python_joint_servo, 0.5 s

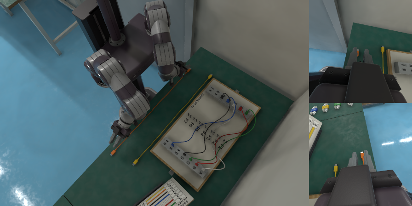R joints 11 57 39 115 61 -65 34, 232 -402 101, 0 -80 -59, -100 0 1, 22. L joints -41 59 29 114 113 -42 25, 236 219 105, 1 81 -59, 100 -1 0, 22. Torso joints 826. Base. Camera 713 -429 1305, -35 26 -90, 75 66 -10
right.servo_j([0.191, 0.996, 0.687, 2.010, 1.065, -1.129, 0.597])
right.gripper.move(0.022)
left.servo_j([-0.709, 1.029, 0.508, 1.983, 1.978, -0.737, 0.431])
left.gripper.move(0.022)
torso.move(0.826)
base.move(0.000, 0.000, 0.000)

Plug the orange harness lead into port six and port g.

right.servo_j([0.250, 1.067, 0.689, 1.932, 1.024, -1.154, 0.576])
left.servo_j([-0.683, 1.097, 0.542, 1.917, 1.914, -0.733, 0.486])
